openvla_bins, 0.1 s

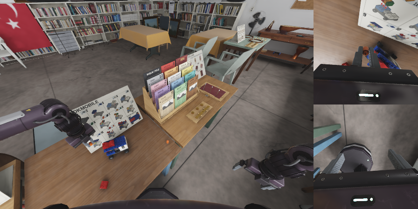R 450 354 512, 0 70 71, 77 45 -44, 110. L -377 219 590, 0 70 72, 54 -60 59, 14. Base. Head 0 46. Camera 718, 0 -70 -72

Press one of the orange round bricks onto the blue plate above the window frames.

128 128 128 128 128 128 255 146 121 131 128 140 140 1 128 128 128 128 128
